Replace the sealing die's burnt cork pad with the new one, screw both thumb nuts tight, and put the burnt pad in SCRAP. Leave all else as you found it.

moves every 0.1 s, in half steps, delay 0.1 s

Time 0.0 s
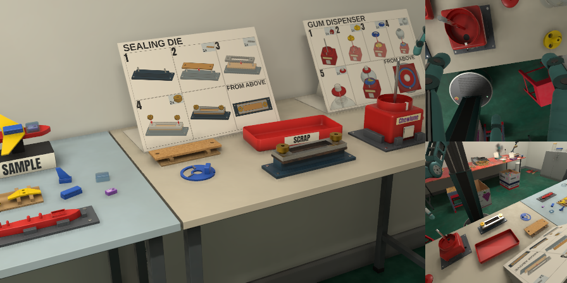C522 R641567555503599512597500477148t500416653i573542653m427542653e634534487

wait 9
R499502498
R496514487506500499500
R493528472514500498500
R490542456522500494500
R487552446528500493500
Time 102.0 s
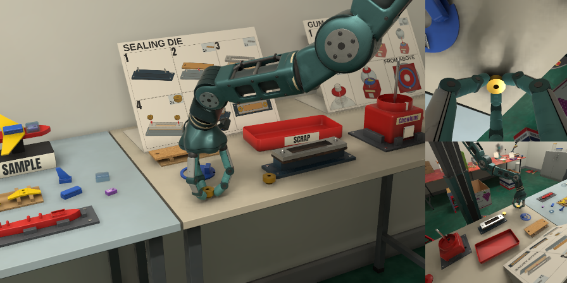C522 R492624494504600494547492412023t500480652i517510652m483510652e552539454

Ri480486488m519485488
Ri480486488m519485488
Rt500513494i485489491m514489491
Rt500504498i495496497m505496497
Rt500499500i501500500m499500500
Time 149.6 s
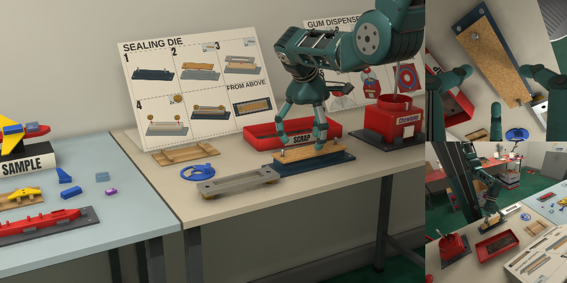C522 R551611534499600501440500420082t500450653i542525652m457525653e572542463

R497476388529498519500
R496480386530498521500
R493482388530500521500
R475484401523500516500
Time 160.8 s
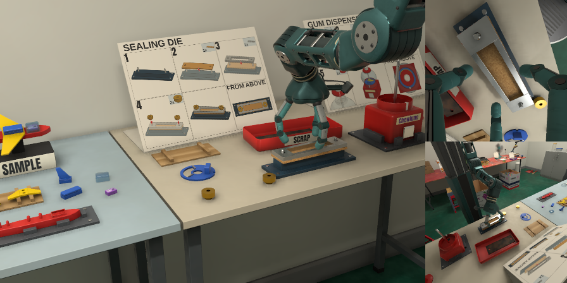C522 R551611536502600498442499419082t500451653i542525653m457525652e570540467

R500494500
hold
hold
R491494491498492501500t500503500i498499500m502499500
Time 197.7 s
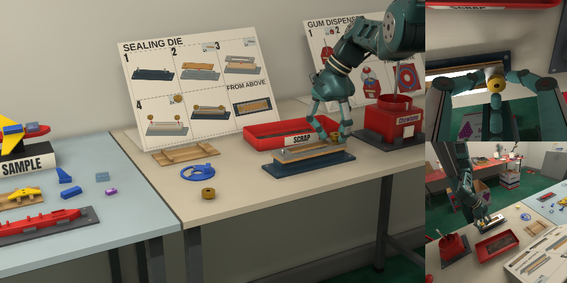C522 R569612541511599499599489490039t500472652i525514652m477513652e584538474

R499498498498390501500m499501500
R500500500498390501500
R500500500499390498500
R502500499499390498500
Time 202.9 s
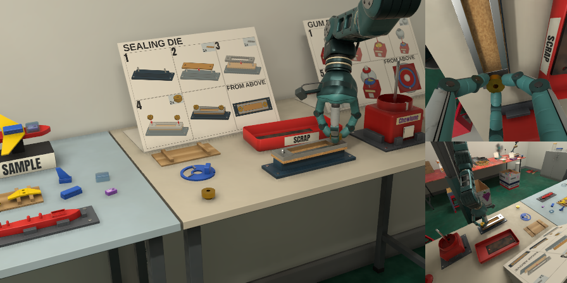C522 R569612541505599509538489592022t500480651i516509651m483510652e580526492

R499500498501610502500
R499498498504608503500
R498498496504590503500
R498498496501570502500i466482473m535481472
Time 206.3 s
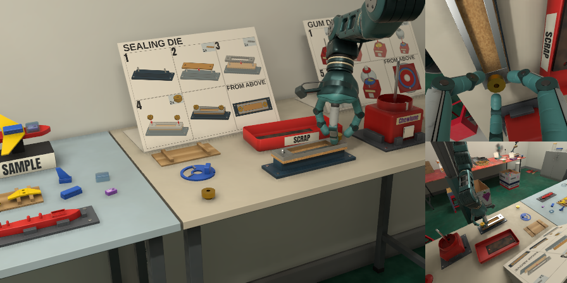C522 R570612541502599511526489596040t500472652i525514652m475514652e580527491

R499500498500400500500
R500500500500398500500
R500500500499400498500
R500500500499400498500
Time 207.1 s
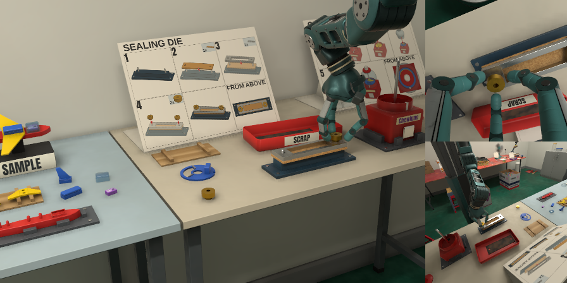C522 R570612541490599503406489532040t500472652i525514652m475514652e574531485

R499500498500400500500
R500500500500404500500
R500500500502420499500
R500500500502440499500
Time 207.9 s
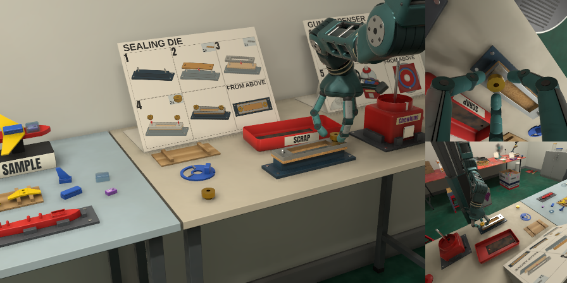C522 R570612541492599493423490437040t500472652i525514652m475514652e577539472

R499474498i501501500m498501500
R496452497503498501500
R480456485509488505500
R460472473517480507500
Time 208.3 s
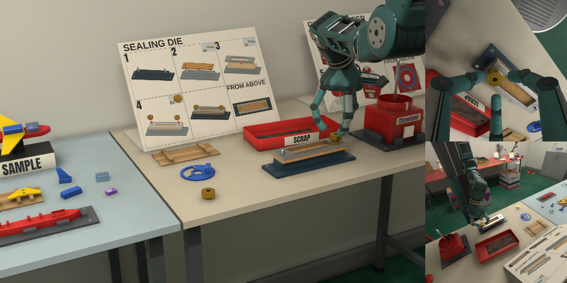C522 R569607541492599494423490437043t500470652i526515652m474515652e578540470

R448488465522474509500
R444496463525472510500
R444502463527472509500
R445502464526474508500
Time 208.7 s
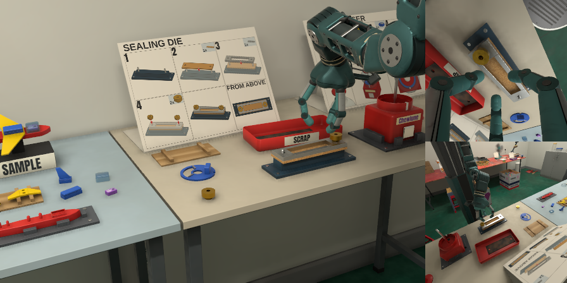C522 R559603535486599507436497423044t500470652i526515652m474515652e579545456

R445502464527474505500
R445502464529472504500
R444502463529472504500
R444500463529474504500
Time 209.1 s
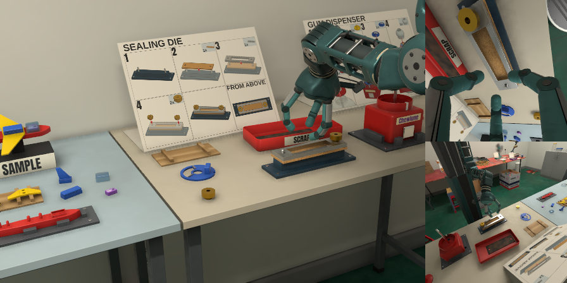C522 R547603528480595523453512413044t500470652i526515652m474515652e584547442

R442500463528474502500
R440502463526472499500
R436502460516470492500
R433502459506470486500
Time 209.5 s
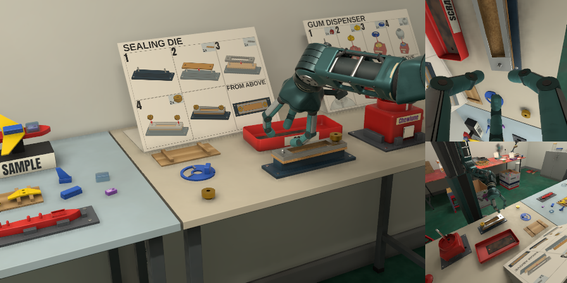C522 R534603520474589538471530409044t500470652i526515652m474515652e589547434

R433500463497470479500
R437500466489472477500
R440498469484472477500
R442498468482472477500
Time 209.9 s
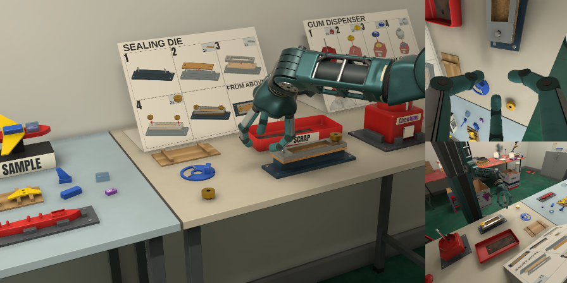C522 R520603512479592532496532405044t500470652i526515652m474515652e585547438

R442498468481472480500
R442500468480472481500
R442500468480472481500
R442498468481472483500
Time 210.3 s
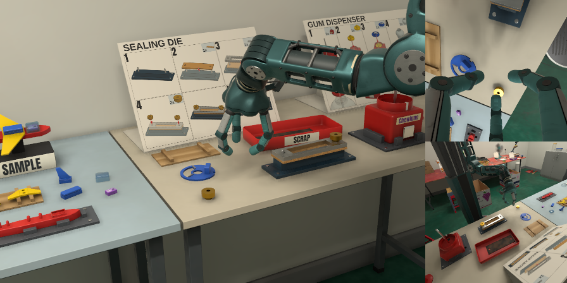C522 R508603504489598516520518404044t500470652i526515652m474515652e574546444

R440500469479472484500
R443506470480472485500
R454526473481478489500
R468546480486484494500
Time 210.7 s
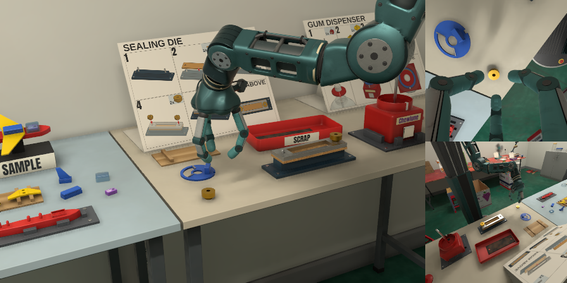C522 R496604497500600500541500409044t500470652i526515652m474515652e562542450

R484552490492492497500
R495542498
R500524500
hold
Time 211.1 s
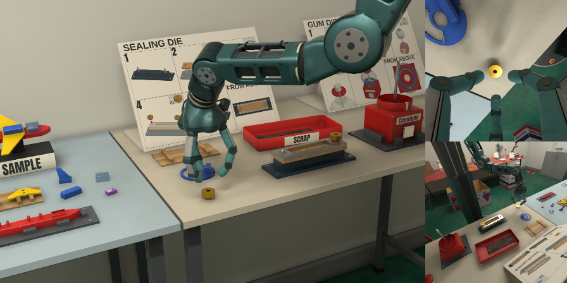C522 R492613494504600493547492412044t500470652i526515652m474515652e555539453

hold
hold
hold
R501500502
R499500503
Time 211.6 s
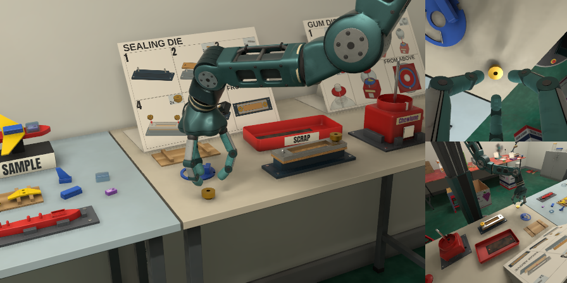C522 R492614494503600494547493412044t500470652i526515652m474515652e555539453

R499500503
hold
hold
R502522499
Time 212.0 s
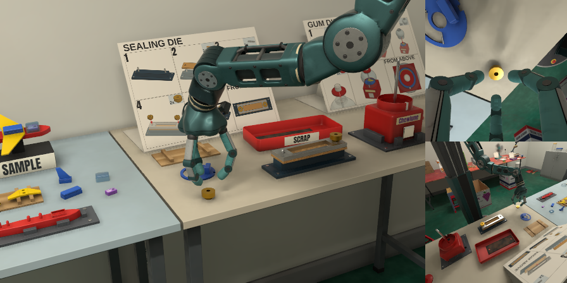C522 R492614495503600494547493412044t500470652i526515652m474515652e555539453

R503542496500498500500
R504546498
R502538499
R500520500
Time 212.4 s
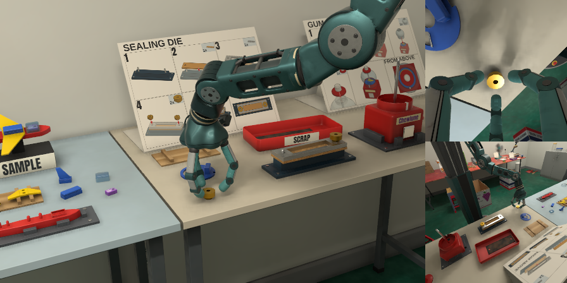C522 R492622494504600493548493413044t500470652i526515652m474515652e553538454

R500506500
hold
hold
Rt500505500i495497500m504498500
Rt500510500i490494500m509495500
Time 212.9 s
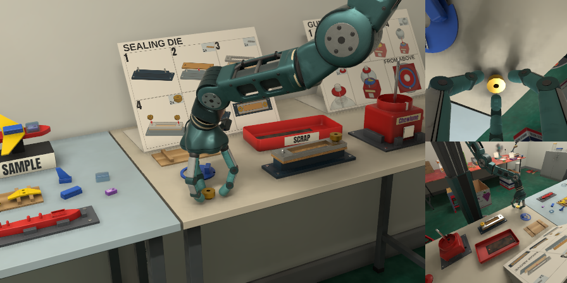C522 R492624494503600494548493412044t500470652i526515652m474515652e552537455

Rt500511500i490494500m510494500
Rt500510500i494497500m510494500
Rt500504499i494497497m505497498
Rt500509495i486492492m512493493
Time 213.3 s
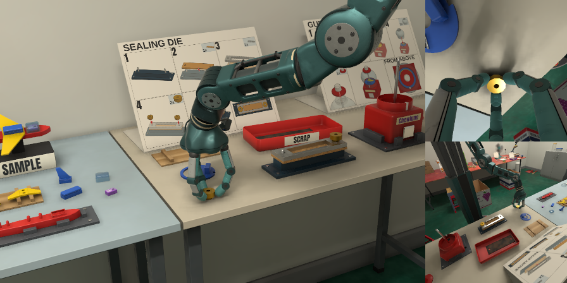C522 R492624494503600494548493412026t500480653i519511653m482511653e552537455

Rt500510494i484491491m514492491
Ri486492492m513493492
R500496500m512493493
R503476501503502501500m512493494
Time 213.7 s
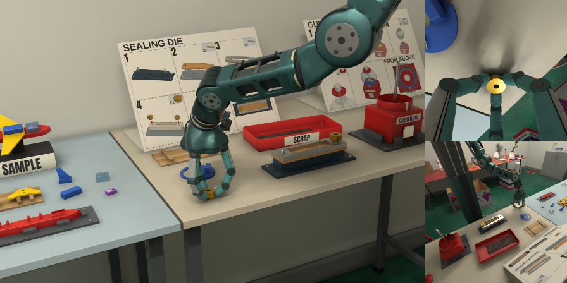C522 R492624494503600494548493412024t500480652i517510652m482510651e552537455

R506452504504502505500
R520432513512506512500
R537422522519512517500t500512495i485491492m514492493
R546420527524514522500t500513493i483490490m516491491
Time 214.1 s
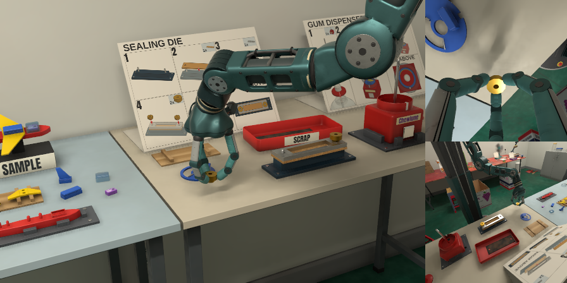C522 R495613496497600500545502411024t500480652i517510652m482510651e559541451

R544420527523514524500t500515493i481488489m518489490
R543420528523512524500
R543420530523512524500i481488489
R543422528524514526500i481488489
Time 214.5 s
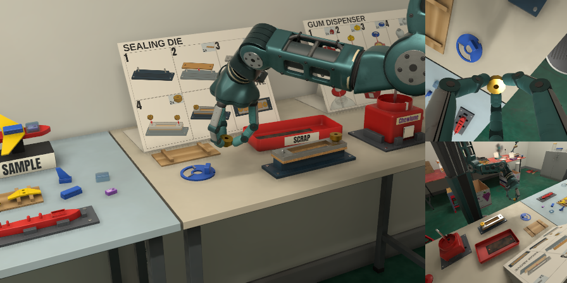C522 R504595503480596518534524409023t500480651i517510652m482510651e576546443

R543426530521514525500
R551442536514512520500
R555466540503510510500
R552506539488508494500
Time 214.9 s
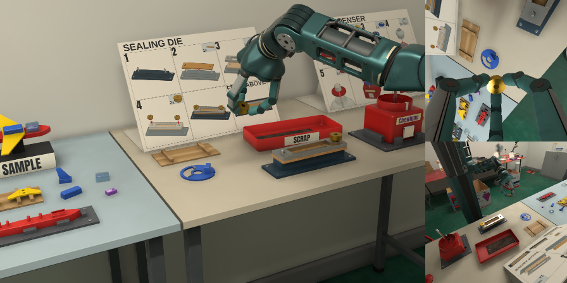C522 R514581510467589532520540410023t500480651i517510652m482510651e587547436

R545542538478504482500
R541560538473502477500
R540562536473502475500
R541560534473502475500
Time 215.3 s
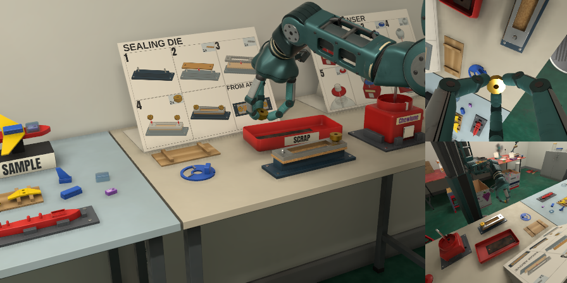C522 R524590518480596518521522405023t500480651i517510652m482510651e584547440

R541558534473502475500
R539554530476502478500
R533548526480502481500
R522542518487502486500
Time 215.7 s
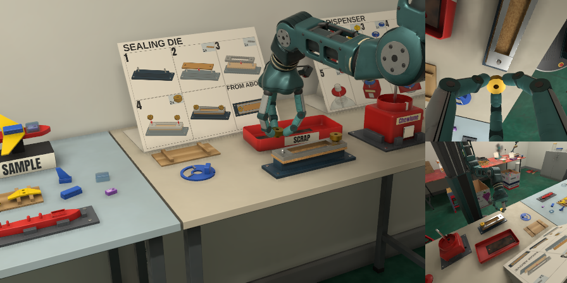C522 R533603524496600498522499402023t500480651i517510652m482510651e576545451

R512534512493502490500
R507520505
R503506501500500500500
hold
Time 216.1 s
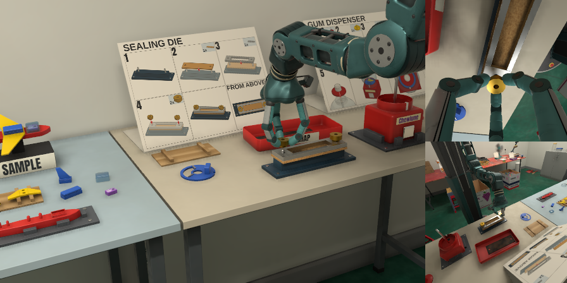C522 R536609526502600493520493402023t500480651i517510652m482510651e573543457

hold
R498502501
R498506501
R498508501
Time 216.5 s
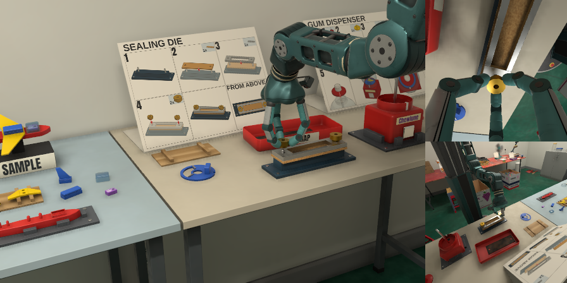C522 R536609526501600493521493402023t500480651i517510652m482510651e574543457

R499510498t500515493i481488489
R499508498i481488489
R500508500500504500500i481488489
R500504500500524500500i481488489
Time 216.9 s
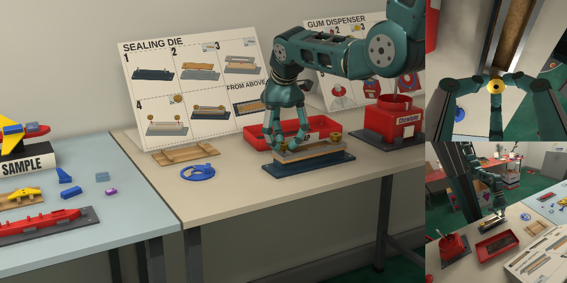C522 R535611526501600493520493402023t500480651i517510652m482510651e573543457

R500502500500548500500i481487489
R500502500499576498500i481488489
R500502500499596498500i481488489
R500502500500608500500i481487489
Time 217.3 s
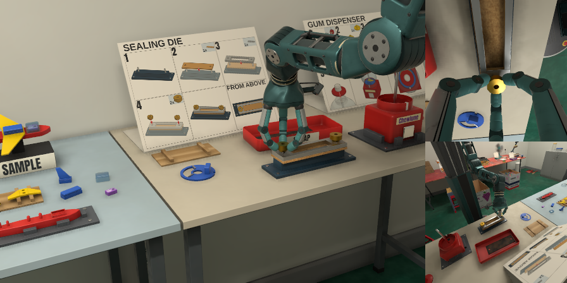C522 R536612526499600493478493403023t500480651i517510652m482510651e571543459

R500502500500610500500i481487489
R500502500500610500500i481487489
R500500500499608498500i481487489
R500500500497610499500i481487489
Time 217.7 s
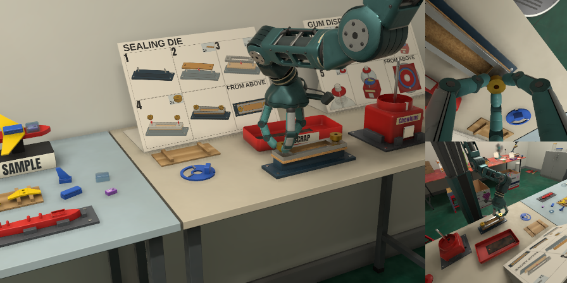C522 R536612525493600497415493448023t500480651i517510652m482510651e564538466

R498500501498610501500i481487489
R498500501498610501500i481487489
R498500501498610501500i481487489
R498500501498608501500i481487489
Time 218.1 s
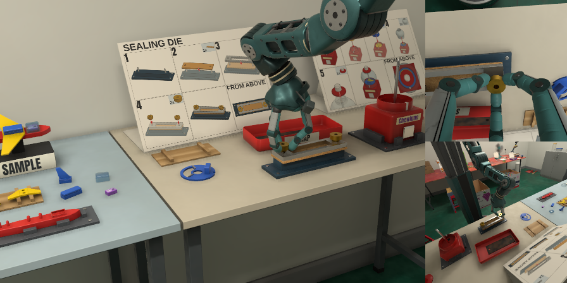C522 R536612525493600503404493526023t500480651i517510652m483510651e558532476

R498500501498608501500i481487489
R498500501498610501500i481487489
R498500501499610503500i481487489
R498500501499610503500i482487489
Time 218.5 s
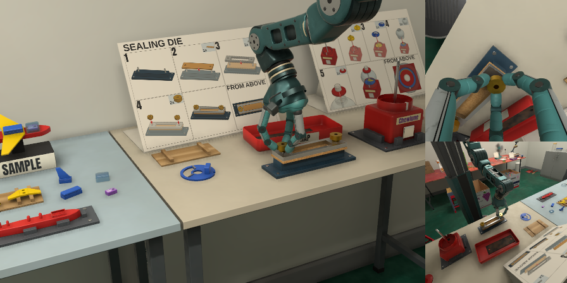C522 R535612525497600507451493587023t500480651i517510652m483510651e558526484

R498500501499610503500i482487489
R498500501499610503500i482487489
R498500501501610502500i482487489
R499500503501610502500i482487489
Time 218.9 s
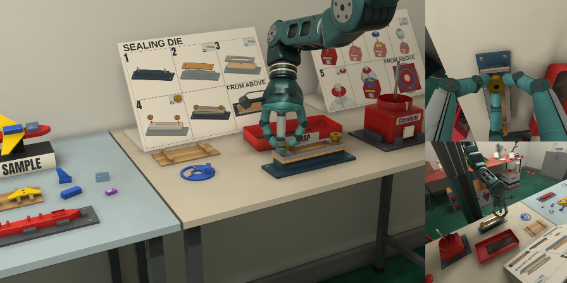C522 R535612525503600507528493596023t500480651i517510652m482510651e564530483

R499498503501610502500i482487489
R501498502501610502500i482487489
R501500502501612502500t500515492i482487489
R501500502503610501500i482487489
